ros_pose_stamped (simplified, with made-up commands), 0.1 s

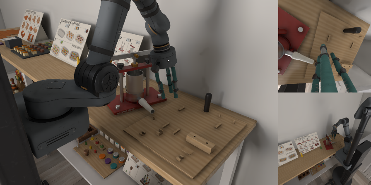R 522 -125 103, 15 -15 -98, 85 -49 21, 46. Base. Camera -152 -612 546, 62 62 -47, 71 -71 0
pose: {position: {x: 0.5218, y: -0.1253, z: 0.1026}, orientation: {x: 0.861, y: 0.496, z: 0.029, w: 0.105}}
gripper: {position: 0.0457}
base: {forward: 0.0000, left: 0.0000, turn_left: 0.000}

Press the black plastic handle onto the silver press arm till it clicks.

pose: {position: {x: 0.5686, y: -0.1680, z: 0.1085}, orientation: {x: 0.882, y: 0.430, z: 0.063, w: 0.184}}
